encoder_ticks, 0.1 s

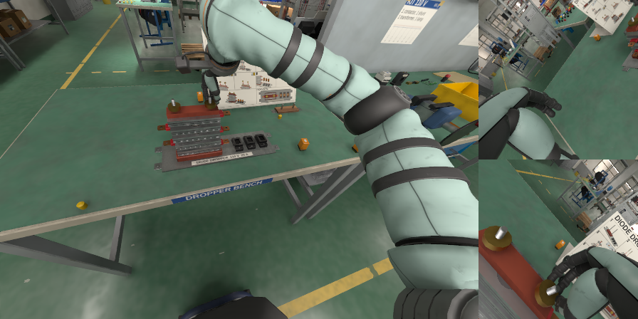R joints 105 51 -55 96 101 -113 98, 618 -91 174, 0 0 -100, 100 5 0, 4, tips 1 34 98, 21 54 104, 5 47 103. L joints 143 108 -84 103 141 -107 52, 470 369 321, 0 0 -100, -98 21 0, 72, tips 12 3 105, 21 -82 105, 5 -82 105. Torso joints 121. Base. Camera 236 -28 397, 60 -25 -76, -29 -95 9
3238,2630,1426,3145,3202,766,3164,4,1,34,98,21,54,104,5,47,103,3675,3272,1097,3225,3656,828,2643,72,12,3,105,21,-82,105,5,-82,105,121,0,0,2048

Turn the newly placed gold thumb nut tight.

3243,2625,1423,3144,3206,763,3169,27,12,16,104,21,65,105,5,64,105,3675,3274,1097,3225,3657,828,2640,72,12,3,104,20,-83,105,5,-82,105,121,0,0,2048
